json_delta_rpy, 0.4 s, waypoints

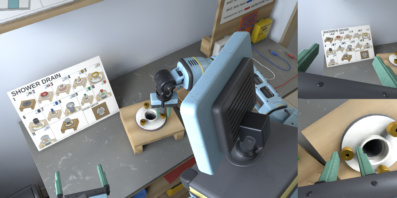R 517 -80 965, 0 0 -100, 61 79 0, 35. L 414 373 1180, 93 -36 -7, -36 -88 -29, 110. Base. Camera 18 448 1910, 49 -43 -76, -67 -74 -1

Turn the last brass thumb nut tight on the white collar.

{"right": {"position": {"x": 0.0, "y": 0.4, "z": -0.7}, "rotation": {"roll": -0.3, "pitch": 0.3, "yaw": 51.5}}, "left": {"position": {"x": 0.1, "y": 0.0, "z": 0.0}}, "base": {"forward": 0.0, "left": -0.1, "turn_left": 0.0}}
